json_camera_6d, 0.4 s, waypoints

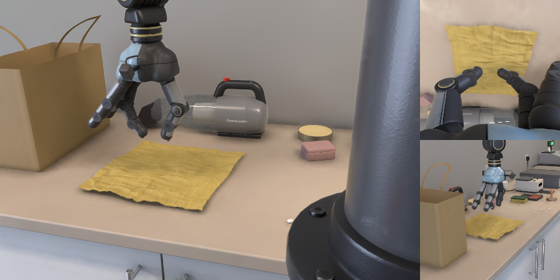R -115 -24 855, 2 93 38, -94 -11 32, 32, tips 0 -29 176, 30 123 158, 0 26 178, -30 125 157. Camera 424, -3 -92 -38
{"arm": {"position": [-0.115, -0.024, 0.855], "rotation": [-0.338, 0.361, -0.869, -0.941, -0.108, 0.321], "gripper": 0.032, "thumb": [0.000, -0.029, 0.176], "index": [0.030, 0.123, 0.158], "middle": [0.000, 0.026, 0.178], "ring": [-0.030, 0.125, 0.157]}}

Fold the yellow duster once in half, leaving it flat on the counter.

{"arm": {"position": [-0.072, -0.032, 0.989], "rotation": [-0.341, 0.359, -0.869, -0.940, -0.108, 0.324], "gripper": 0.032, "thumb": [0.000, -0.029, 0.176], "index": [0.030, 0.124, 0.158], "middle": [0.000, 0.026, 0.178], "ring": [-0.030, 0.125, 0.157]}}
